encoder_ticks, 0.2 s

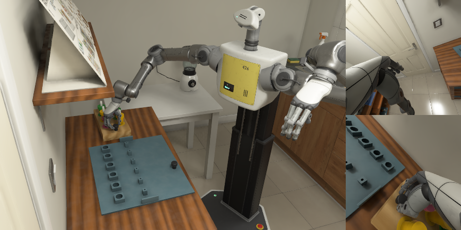R joints 8 80 -34 106 54 -50 45, 505 -555 946, -24 5 -97, 95 -18 -24, 27, tips 15 29 134, 27 71 135, 7 73 134, -11 46 61. L joints 29 93 12 117 91 -93 36, 510 483 1426, 0 0 -100, -100 0 0, 104, tips 9 10 133, 25 -112 135, 7 -113 135, -11 -113 131. Torso joints 880. Base. Camera 1328 794 1901, -60 -63 -49, -73 68 2
2135,2953,1663,3251,2667,1477,2564,27,15,29,134,27,71,135,7,73,134,-11,46,61,2381,3105,2185,3382,3085,989,2454,104,9,10,133,25,-112,135,7,-113,135,-11,-113,131,880,0,0,2048

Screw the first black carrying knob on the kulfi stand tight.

2139,2959,1656,3246,2693,1496,2506,27,15,29,134,26,72,135,6,73,134,-11,46,60,2381,3106,2185,3383,3085,988,2454,104,9,10,133,25,-112,135,7,-113,135,-11,-113,131,879,0,0,2048
